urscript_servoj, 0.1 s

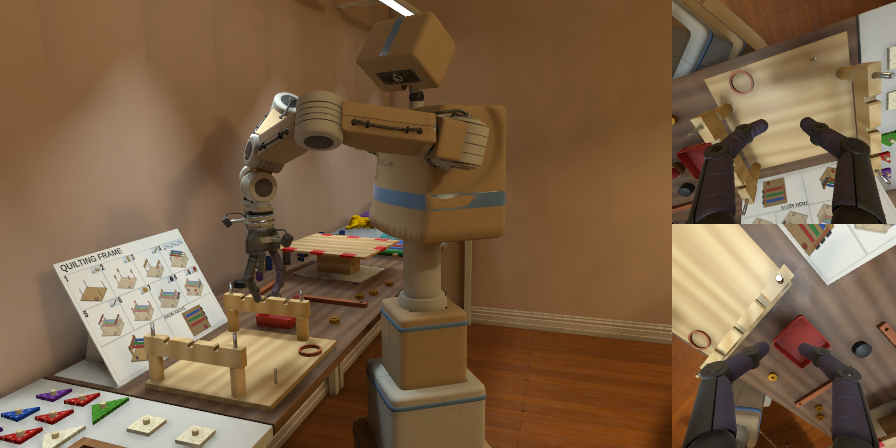R joints 110 2 -128 85 -55 22 -103, 417 -122 183, 0 1 -100, 12 -99 -1, 33, tips 0 -25 146, 0 25 147. L joints 103 6 -116 81 -70 16 26, 417 128 182, -1 4 -100, 76 65 1, 37, tips 0 27 146, 0 -27 146. Torso joints 586. Base. Camera 503 1307 548, -20 -96 -18, -98 21 -3
servoj([1.9171, 0.0395, -2.2257, 1.4919, -0.9518, 0.3886, -1.7969]) # right
rq_move(188) # right
set_thumb([0.000, -0.025, 0.146]) # right
set_index([0.000, 0.025, 0.147]) # right
servoj([1.7972, 0.0960, -2.0214, 1.4190, -1.2153, 0.2828, 0.4612]) # left
rq_move(180) # left
set_thumb([0.000, 0.027, 0.146]) # left
set_index([0.000, -0.027, 0.146]) # left
set_torso([0.586])
set_base([0.000, 0.000, 0.0000])

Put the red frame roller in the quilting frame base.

servoj([1.9147, 0.0323, -2.2284, 1.4794, -0.9532, 0.3948, -1.8008]) # right
rq_move(189) # right
servoj([1.7957, 0.0980, -2.0239, 1.4130, -1.2125, 0.2854, 0.4548]) # left
rq_move(179) # left
set_base([-0.006, -0.007, -0.0118])
